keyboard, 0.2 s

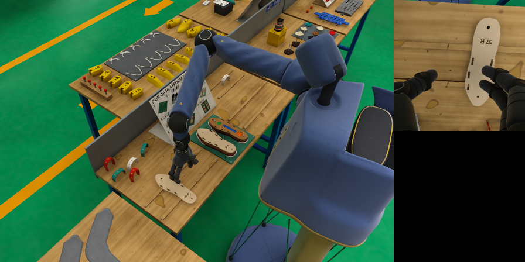R -60 1401 981, 1 100 1, -62 1 -79, 85, tips 0 -55 177, 15 53 178, -15 53 178. Base. Camera 1484, 0 74 67, 100 0 0

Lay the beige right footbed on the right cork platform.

> a22 f3 s31
